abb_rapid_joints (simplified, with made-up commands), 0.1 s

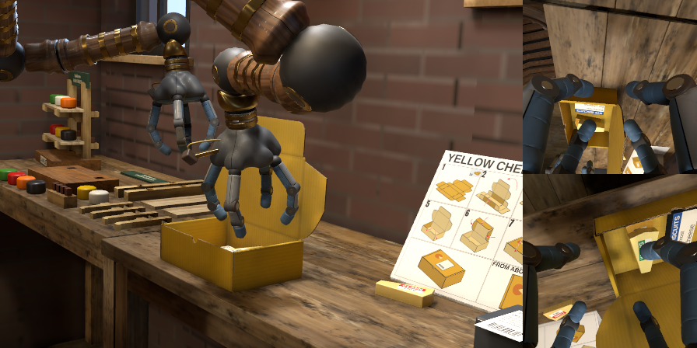R joints 49 56 -115 125 37 -84 43, 494 -55 150, 23 11 -97, 74 63 24, 111, tips 0 -66 179, 66 0 179, 0 65 179, -65 -1 179. L joints -93 -51 85 121 63 -97 -87, 521 350 228, 4 -21 -98, 49 85 -16, 65, tips 0 42 179, 43 0 178, 0 -43 178, -43 0 179. Torso joints 544. Base. Camera -165 -1270 452, 48 86 -16, 88 -48 4
T_ROB_R: MoveAbsJ [49.4,56.5,-115.2,125.3,36.5,-83.9,43.3], v10, fine, tool0;
T_ROB_R: g_MoveTo 111.2;
T_ROB_R: Set_thumb [0.0,-65.6,179.1];
T_ROB_R: Set_index [66.2,0.2,178.8];
T_ROB_R: Set_middle [0.1,65.2,179.1];
T_ROB_R: Set_ring [-65.0,-0.6,179.0];
T_ROB_L: MoveAbsJ [-93.2,-51.4,85.2,120.9,62.8,-96.9,-86.9], v10, fine, tool0;
T_ROB_L: g_MoveTo 65.5;
T_ROB_L: Set_thumb [0.0,42.4,178.6];
T_ROB_L: Set_index [42.8,0.0,178.5];
T_ROB_L: Set_middle [0.0,-42.7,178.4];
T_ROB_L: Set_ring [-42.5,-0.1,178.7];
Set_torso [543.5];
Set_base [0.0,0.0,0.0];

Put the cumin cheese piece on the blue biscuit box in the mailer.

T_ROB_R: MoveAbsJ [56.3,57.1,-115.2,125.7,36.9,-83.8,46.4], v400, fine, tool0;
T_ROB_R: g_MoveTo 111.7;
T_ROB_R: Set_index [66.2,0.2,178.9];
T_ROB_R: Set_middle [0.0,65.6,179.2];
T_ROB_R: Set_ring [-65.4,-0.5,179.0];
T_ROB_L: MoveAbsJ [-93.3,-51.5,85.3,120.9,62.8,-97.0,-86.8], v10, fine, tool0;
T_ROB_L: g_MoveTo 65.8;
T_ROB_L: Set_thumb [0.0,42.8,178.1];
T_ROB_L: Set_index [43.1,0.0,178.5];
T_ROB_L: Set_middle [0.0,-43.0,178.5];
T_ROB_L: Set_ring [-42.7,-0.1,178.7];
Set_base [0.1,0.1,0.0];
